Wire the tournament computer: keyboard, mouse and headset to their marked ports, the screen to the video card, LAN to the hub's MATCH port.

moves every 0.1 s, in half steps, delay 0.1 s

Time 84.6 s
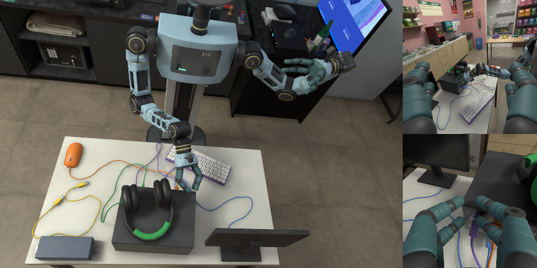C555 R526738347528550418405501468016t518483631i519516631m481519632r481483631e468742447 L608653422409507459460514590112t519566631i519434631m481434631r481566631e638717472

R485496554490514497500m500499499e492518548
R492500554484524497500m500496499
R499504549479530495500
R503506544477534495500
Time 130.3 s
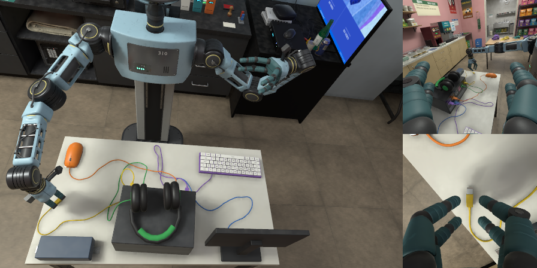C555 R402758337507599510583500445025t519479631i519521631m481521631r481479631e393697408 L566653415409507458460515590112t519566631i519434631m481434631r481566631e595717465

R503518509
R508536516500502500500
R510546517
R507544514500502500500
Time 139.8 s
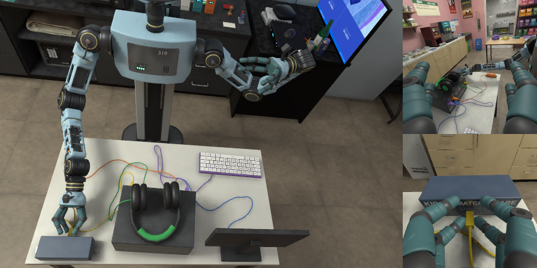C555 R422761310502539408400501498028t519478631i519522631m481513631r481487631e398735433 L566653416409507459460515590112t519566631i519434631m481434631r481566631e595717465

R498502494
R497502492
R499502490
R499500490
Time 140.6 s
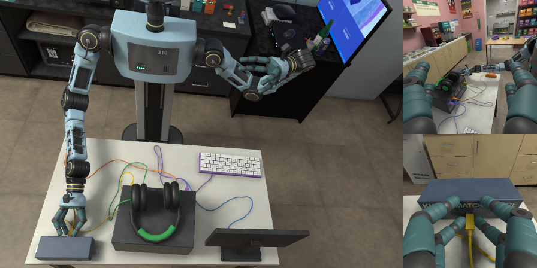C555 R422762308503534406400501498028t518478631i519522631m481513631r481487631e401736433 L566653416409507459460515590112t519566631i519434631m481434631r481566631e595717465

hold
Rm500496499r500504499
R499500498t500501500i500501500m500499499r500501499
R499500503t499501500m500501500r500499500e489496500
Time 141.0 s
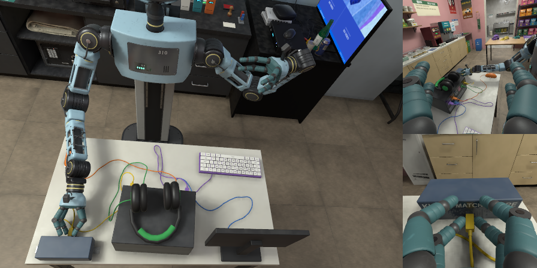C555 R422762308502534406400501498030t519476631i519522631m481513631r481487631e401736434 L566653416409507459460515590112t519566631i519434631m481434631r481566631e595717465

Rt499498500i500504500m500503500r500497500
R499500504i500505500m500504500r500496500
R500500511496500501500t500499500
R499500522492500501500t500501500
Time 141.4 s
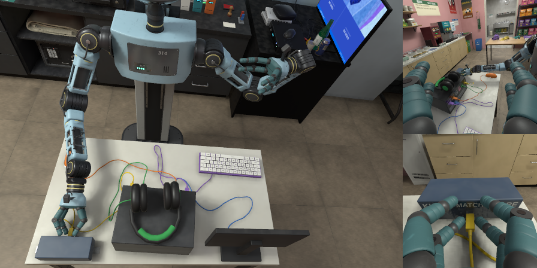C555 R422762309502534406400501498033t518475631i519524631m481516631r481484631e400736434 L566653415409507458460514590112t519566631i519434631m481434631r481566631e595717465

R499502528489500500500i500499500m500507500r500492500
R497502529490500501500m500507500
R497502520492500501500
hold
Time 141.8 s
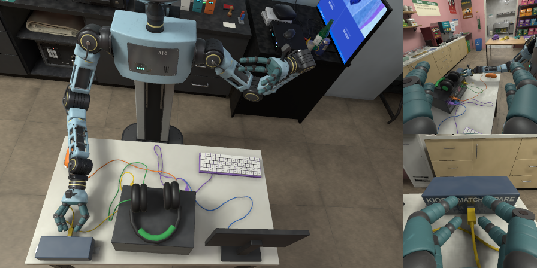C555 R422762312502530405400501498034t518475631i519526631m481520631r481479631e401739439 L566653415409507459460514590112t519566631i519434631m481434631r481566631e595717465

hold
hold
hold
Rt500502500i500498500m500492500r500508500
Rm500479495r500522494
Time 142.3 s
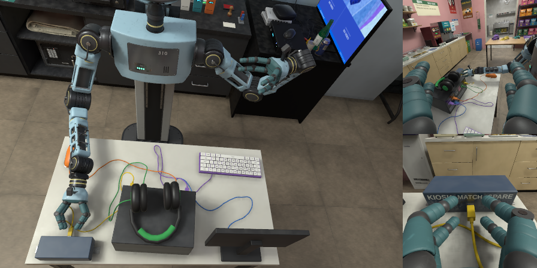C555 R422763314502527404400500498033t518476631i519525631m481524631r481475631e402740440 L566653415409507459460514590112t519566631i519434631m481434631r481566631e595717465

Rm500475490r500525490
Rm500476488r500524488
Rm500477486r500522486
R499498503m500478486r500522486
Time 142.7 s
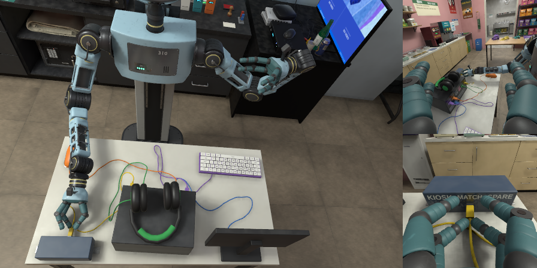C555 R422763313502527404400500498029t518477631i519523631m481509627r481491627e402740440 L566653415409507459460514590112t519566631i519434631m481434631r481566631e595717465

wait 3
R502496499
R503494497
R504496492
R502498489
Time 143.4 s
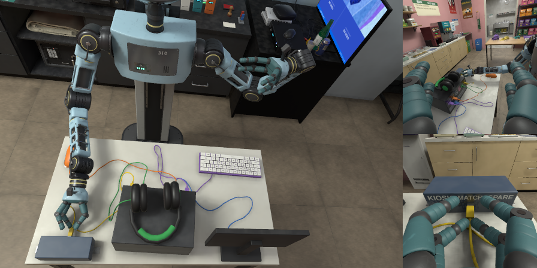C555 R422762313502527404400500498029t518477631i519523631m481508627r481492627e402740440 L566653416409507459460515590112t519566631i519434631m481434631r481566631e595717465

R501500485
R501500480
hold
hold
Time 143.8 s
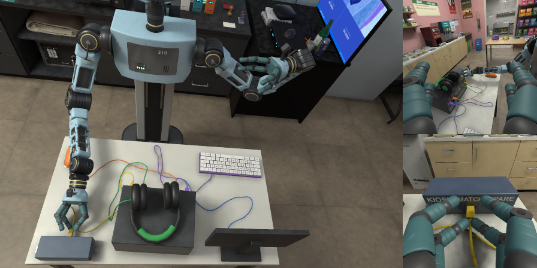C555 R422762312501528404400500499029t518477631i519523631m481508627r481492627e403739438 L566653416409507459460515590112t519566631i519434631m481434631r481566631e595717465

hold
R499498498t500497500i500503500m500499500r500499500
R499498504498498501500m500523505r500476505
R500498506t500497500m500526505r500472505
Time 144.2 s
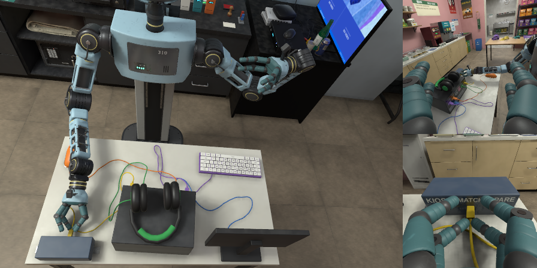C555 R422762312501528404400500499030t518477631i519523631m481509626r481492626e403739438 L566653416409507459460515590112t519566631i519434631m481434631r481566631e595717465

R499498509m500526504r500479504
R497494527m500507501r500495501
R495492546m500496500r500504500
R496486565500502500500e470514553
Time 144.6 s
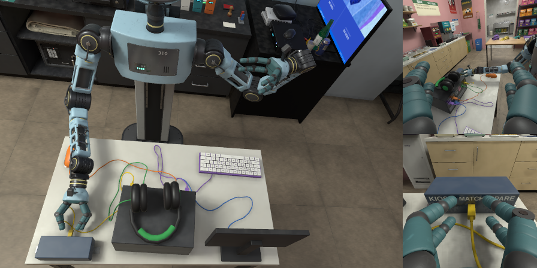C555 R423762314502528404400500498035t518474631i519526631m481533632r481470631e402740440 L566653415409507458460514590112t519566631i519434631m481434631r481566631e595717465

R497478573e464510560
R496458572e458504555
R496440567m500498500
R496422559
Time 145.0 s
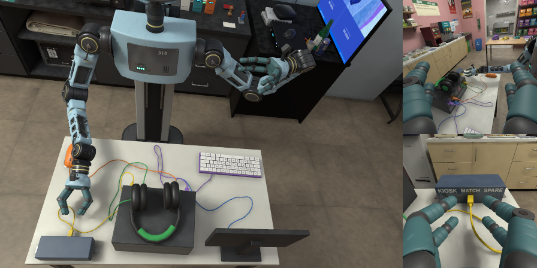C555 R422757327501528404400500499035t518474631i519526631m481527631r481473631e396742450 L566653416409507459460515590112t519566631i519434631m481434631r481566631e595717465

R497414552
R498422543
R499438534
R499460522e480488503
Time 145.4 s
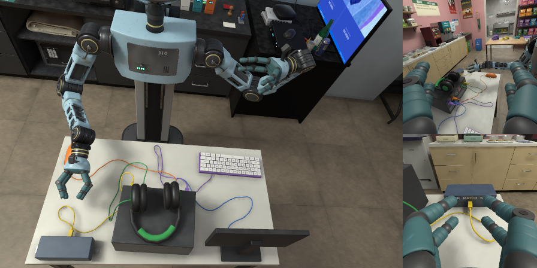C555 R422743336501528404400500499035t518474631i519526631m481526631r481474631e389740456 L566653416409507459460515590112t519566631i519434631m481434631r481566631e595717465

Re487492498
hold
hold
hold
B500501500
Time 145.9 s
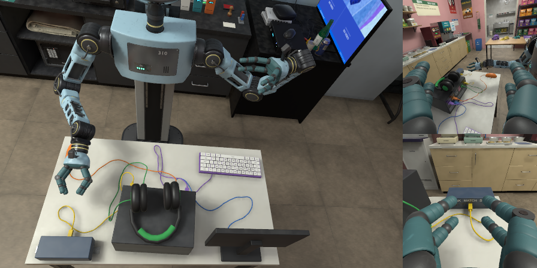C555 R422739338501528404400500499035t518474631i519526631m481526631r481474631e386739457 L566653415409507459460514590112t519566631i519434631m481434631r481566631e595717465

R498500501502500499500 B497509500
B492523500
R504496505500500500500 B487537500
B484543501
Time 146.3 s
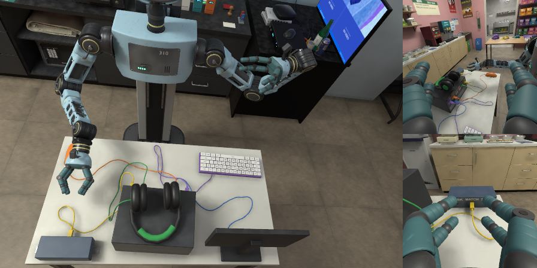C555 R425740338501529404400501499035t518474631i519526631m481526631r481474631e390739458 L568652416409508459460515590112t519566631i519434631m481434631r481566631e600717467

B485542501
B488532501
B494517500
hold
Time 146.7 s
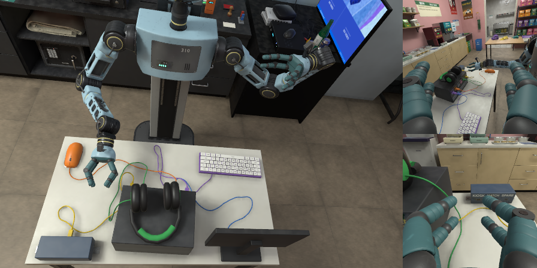C555 R445738346501528404400499498035t518474631i519526631m481526631r481474631e408739465 L590653425409506458459514590112t519566631i519434631m481434631r481566631e617717474

hold
hold
hold
hold
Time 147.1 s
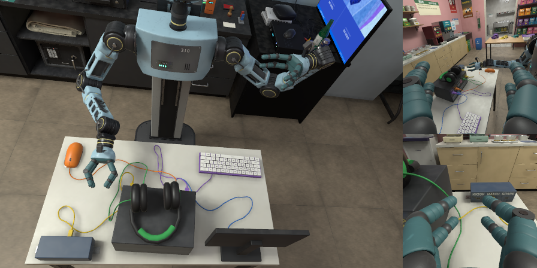C555 R443740345501528404400500499035t518474631i519526631m481526631r481474631e408739465 L587652423409508458460515590112t519566631i519434631m481434631r481566631e618717474

hold
R498500501
hold
hold
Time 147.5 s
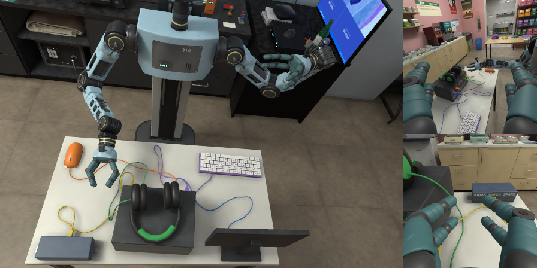C555 R445739346501528404400500498035t518474631i519526631m481526631r481474631e409739465 L589653424409507458460514590112t519566631i519434631m481434631r481566631e618717474

hold
hold
Re490494495
Re477484489
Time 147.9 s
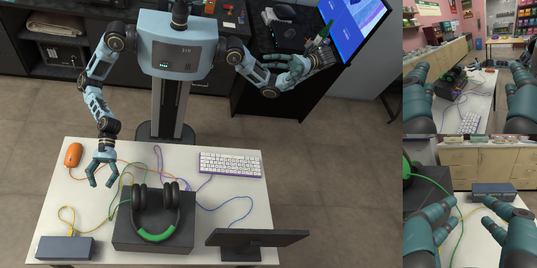C555 R445739346501528404400500498035t518474631i519526631m481526631r481474631e409739465 L588653424409507458460515590112t519566631i519434631m481434631r481566631e618717474

R497498503t500504500i500496500m500494500r500505500e470478487
R499498520t500505500i500495500r500506500e477486506
R498494543e483494529
R498490573t500503499i500495499m500494498r500506498e482496557
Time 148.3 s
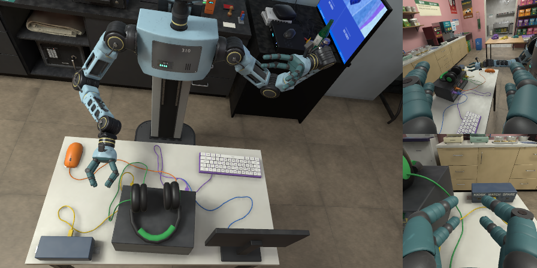C555 R445739347501528404400500499030t518477631i519523631m481522631r481477631e405736464 L588653424409507458460514590112t519566631i519434631m481434631r481566631e618717474

R500488596t500512496i500482494m500481493r500519493e478492576
R513488608t500503499i500495498m500494498r500506498e487496581
R533488605t500498501i500503501m500505501r500496501e503504573
R564490583500502500500m500510503e533522545
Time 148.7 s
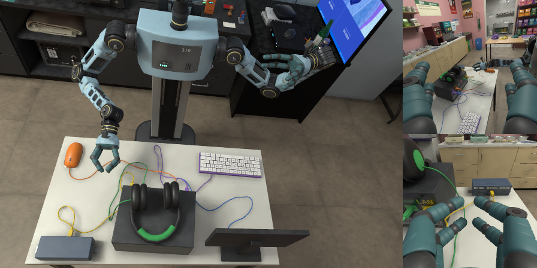C555 R446737362502528404400500498010t518486629i519512628m481510628r481489628e401735476 L588653424409507458460515590112t519566631i519434631m481434631r481566631e618717474

R590494557e564540518
R609498531500504500500t500499501r500497501e588550492
R615500514e600550477
R617502507e604542471
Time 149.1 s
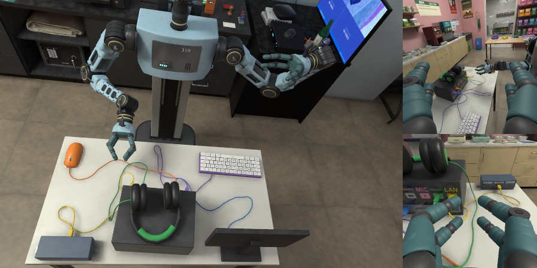C555 R460736374500528404400500500023t518480631i519519631m481519631r481481630e411741481 L588653424409507458460515590112t519566631i519434631m481434631r481566631e618717474

R619502506e603534472
R619500506497500499500e603524472
R619498506e601516473
R617500507500502500500e599508473
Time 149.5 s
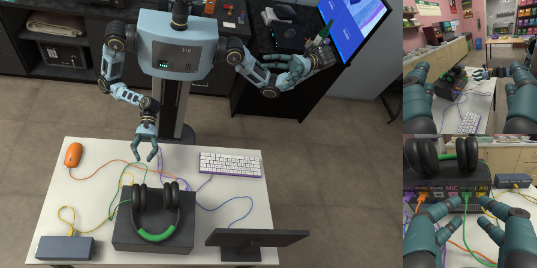C555 R482737374499528404400500501023t518480631i519520631m481519631r481480631e430748476 L588653424409507458460514590112t519566631i519434631m481434631r481566631e618717474

R617502505e597500474
R613504500500500500500e592492471
R605506490499500498500e583488470
R575512478
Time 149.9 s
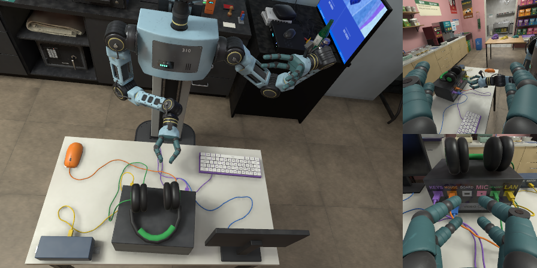C555 R504737375497528404400499503023t518480631i519520631m481520631r481480631e448748471 L588653424409507458460514590112t519566631i519434631m481434631r481566631e618717474

R539516467
R511514473
hold
hold
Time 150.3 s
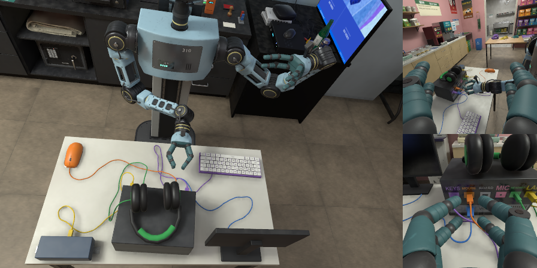C555 R514740370497528404400500503023t518480631i519520631m481520631r481480631e456746466 L588653424409507458460514590112t519566631i519434631m481434631r481566631e618717474

hold
hold
R498500501
hold
R497502492e497498486
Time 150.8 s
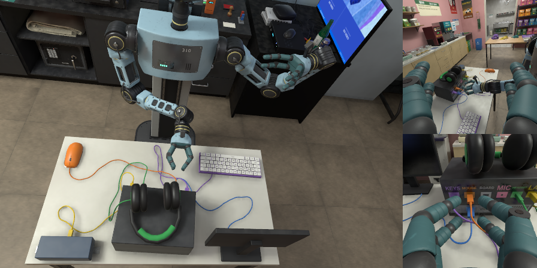C555 R514740369497528404400500503023t518480631i519520631m481520631r481480631e456746466 L588653424409507458460514590112t519566631i519434631m481434631r481566631e618717474

R498508475e494496472
R495516457e497494463
R495524444e500490458
R495522444e497488456
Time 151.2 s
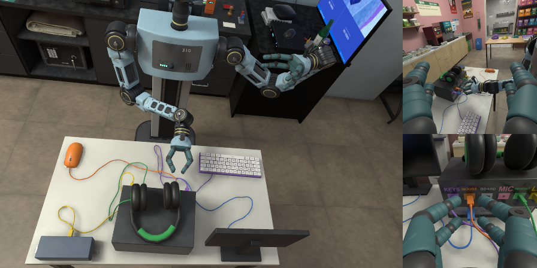C555 R514741365497528404400500503023t518480631i519520631m481520631r481480631e456746462 L588653424409507458460515590112t519566631i519434631m481434631r481566631e618717474

R496516453e499488460
R495510463e499490468
R496506472e499490473
R497502480e498492475
